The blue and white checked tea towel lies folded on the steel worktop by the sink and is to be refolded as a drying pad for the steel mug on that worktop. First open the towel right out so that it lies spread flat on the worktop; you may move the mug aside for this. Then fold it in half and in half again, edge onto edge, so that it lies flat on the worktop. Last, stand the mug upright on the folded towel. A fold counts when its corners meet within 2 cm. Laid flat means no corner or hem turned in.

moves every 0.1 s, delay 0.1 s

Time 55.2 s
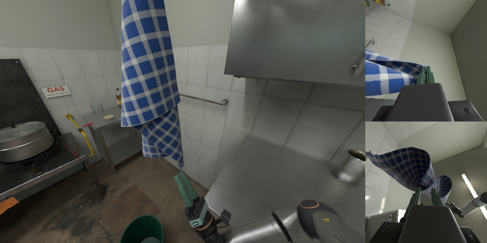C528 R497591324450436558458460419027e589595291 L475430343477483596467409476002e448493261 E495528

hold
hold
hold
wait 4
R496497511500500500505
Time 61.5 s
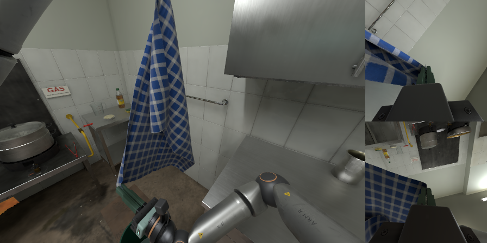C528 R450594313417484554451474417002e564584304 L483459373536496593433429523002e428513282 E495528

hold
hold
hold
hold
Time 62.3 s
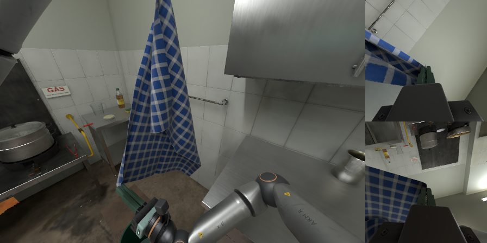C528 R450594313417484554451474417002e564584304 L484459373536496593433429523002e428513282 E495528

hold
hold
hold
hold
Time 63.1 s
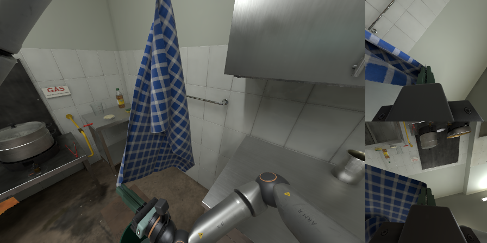C528 R450594313417484554451474417002e564584304 L484459373536496593433429523002e428513282 E495528

hold
hold
hold
hold
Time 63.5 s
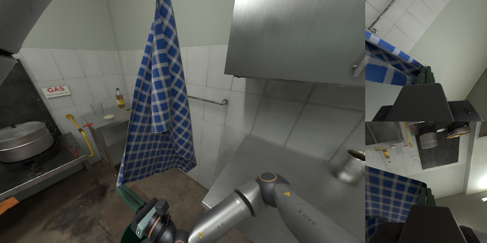C528 R450594313417484554451474417002e564584304 L484459373536496593433429523002e428513282 E495528

hold
hold
hold
hold
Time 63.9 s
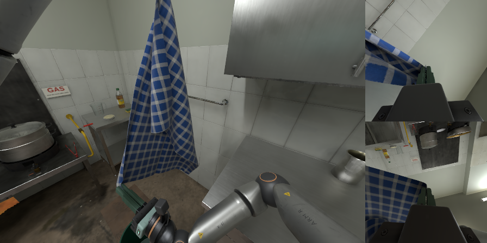C528 R450594313417484554451474417002e564584304 L484459373536496593433429523002e428513282 E495528

hold
hold
hold
hold
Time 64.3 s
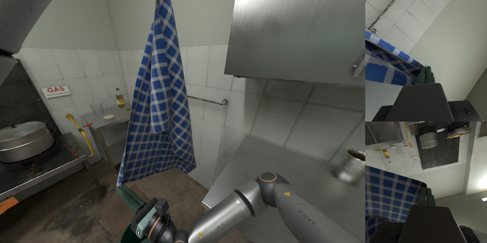C528 R450594313417484554451474417002e564584304 L484459373536496593433429523002e428513282 E495528

hold
hold
hold
hold
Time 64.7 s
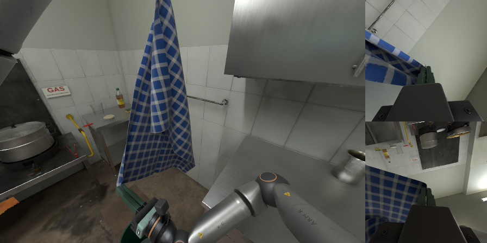C528 R450594313417484554451474417002e564584304 L484459373536496593433429523002e428513282 E495528

hold
hold
hold
R510499496499495497500 L497499500501503498500
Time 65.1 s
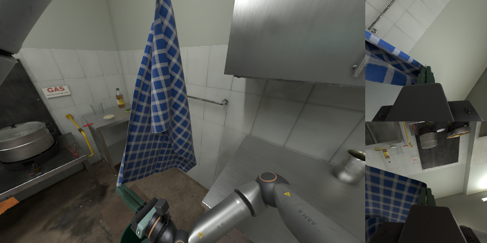C528 R450594313417484554451474417002e564584304 L484459373536496593433429523002e428513282 E495528

R521496491498490493500 L492498500501505496500
R533492487496484490500 L487498501500508493500
R541488483495480488500 L485498501499509492500
R545486481495478487500 L483497500500510491500
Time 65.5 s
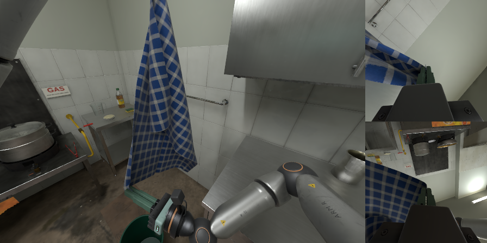C528 R461591308408496539463475410002e577574305 L479458373544492590430434528002e424515283 E495528

R545485481495478487500 L483497499500510491500
R542484482495479487500 L482497498500510492500
R540485484495480488500 L484497496500509492500
R541484486496480487500 L483496493500509492500
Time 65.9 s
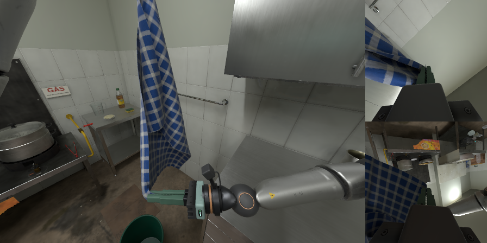C528 R480584300402517508488473404002e605557293 L472457372555486582428443539002e419521284 E495528

R543483486496480487500 L483496490500510492500
R543478485500485493500e522497470 L482496488499511491500
R543474486506491500500e526495461 L484496486499511492500
R541472486510495504500e526496455 L487495485499511493500
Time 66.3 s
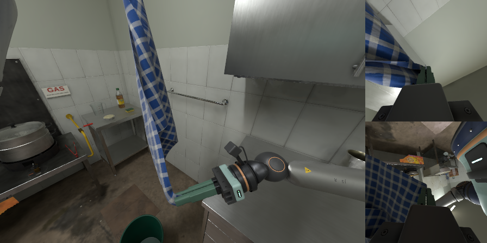C528 R499575293406530484508472404002e620559277 L464455367565479573428453551002e414526285 E495528

R540471487511497505500 L488495483499511492500
R539470489510497505500 L486496482498511492500
R538469489510496505500 L485496481498511493500
R539468489511497506500 L486496480499511493500
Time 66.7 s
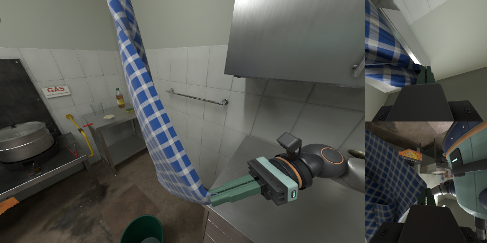C528 R517563287405527483514488402002e629557257 L458453360573472562432462563002e410530285 E495528

R539468490511497506500 L487496479499511492500
R539467490510497505500 L488499478498511492500
R538468489510497505500 L489502479498511493500
R539469488511496505500 L491504480499512493500e491516499
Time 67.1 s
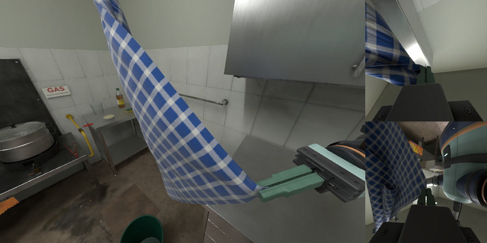C528 R534548281404522482519505402002e632555239 L453452350579464550440472574002e406535285 E495528

R540470487510497505500e500505478 L493507481499512492500
R540471485509502503500e496508472 L494513480496513493500
R539473483508509499500e494509466 L496520476493515496500
R539474481507515496500 L498528473491518499500
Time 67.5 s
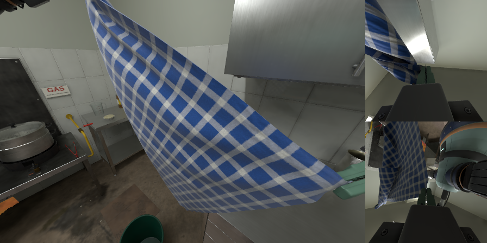C528 R551536274403520486518520404002e632557226 L450457341583458537452481586002e402543285 E495528

R538476481506519495500 L501536474490519500500
R537479481504520495500 L506543478490519500500
R534481482504519495500e490509476 L509546480490519500500
R534482482504519495500e492509483 L510547481490518500500
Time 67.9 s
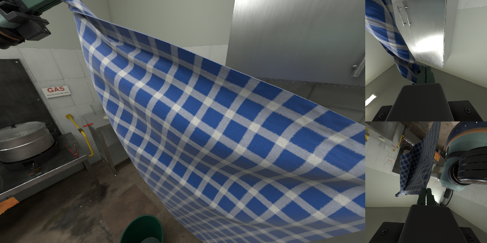C528 R568526266405527516492528404002e627561209 L452473330590460519477495597002e398557284 E495528

R534482481504519495500e492502484 L510547481490518501500
R534482480504519495500e491497482 L510548480490518501500
R533483480504518495500e491493483 L510547481490517500500
R532484482504517495500e492491485 L510545483491516500500
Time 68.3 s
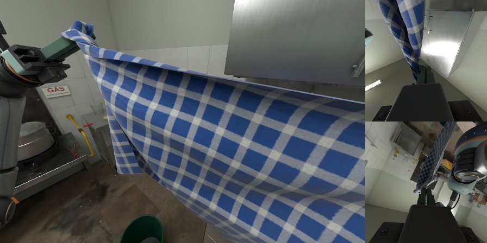C528 R583518257416532544467535412002e624563201 L456494322592462501503511599002e398573281 E495528

R530485483504517495500 L509542484492516501500
R521488488503513497500 L506532488494512501500
R513492493502507498500 L504519492496507500500
R507496496501503499500 L502510497498504500500
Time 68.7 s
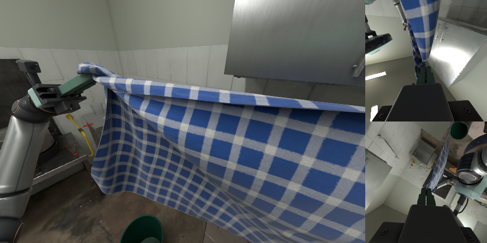C528 R594512250430534563451542423002e620559195 L460510315591461487523522595002e399586277 E495528

R503499499
hold
hold
hold
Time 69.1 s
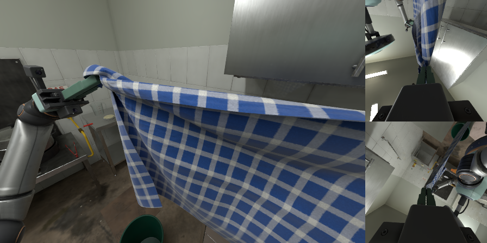C528 R595511250431534564450542424002e620558194 L460511315591461485525523594002e400588276 E495528

hold
hold
hold
hold
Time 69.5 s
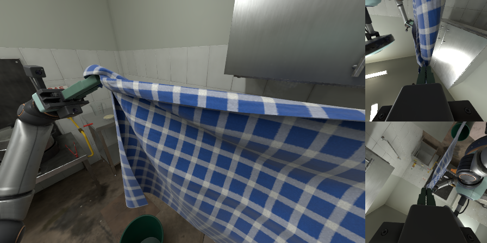C528 R595512250431534564451542424002e620558195 L460511315591461485525523594002e400588276 E495528

hold
hold
hold
hold
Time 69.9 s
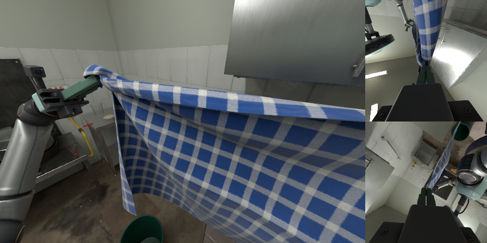C528 R595512250431534564451542424002e620558195 L460511315591461485525523594002e400588276 E495528

hold
hold
hold
hold
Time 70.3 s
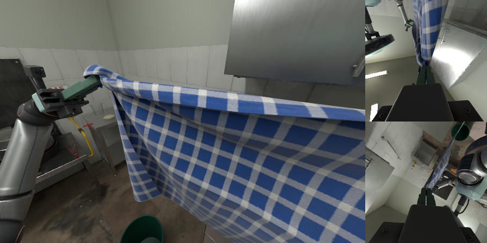C528 R595512250431534564451542424002e620558195 L460511315591461485525523594002e400588276 E495528

hold
hold
hold
hold
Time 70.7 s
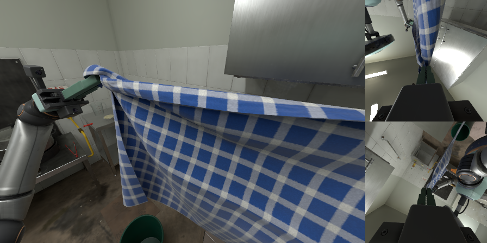C528 R595512250431534564451542424002e620558195 L460511315591461485525523594002e400588276 E495528

hold
hold
hold
hold
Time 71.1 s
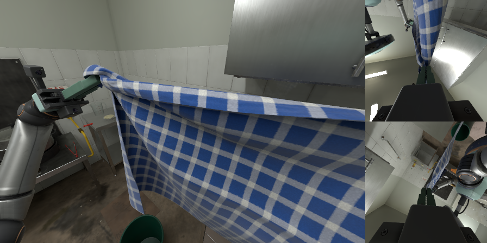C528 R595512250431534564451542424002e620558195 L460511315591461485525523594002e400588276 E495528

hold
hold
hold
hold
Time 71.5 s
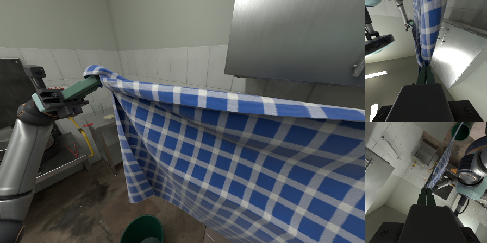C528 R595512250431534564451542424002e620558195 L460511315591461485525523594002e400588276 E495528

hold
hold
hold
hold
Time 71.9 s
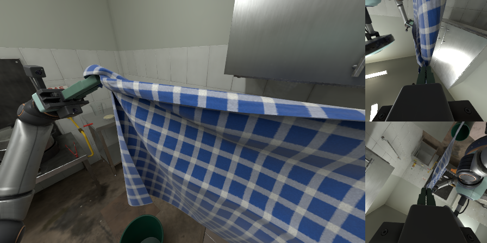C528 R595512250431534564451542424002e620558195 L460511315591461485525523594002e400588276 E495528

hold
hold
hold
hold
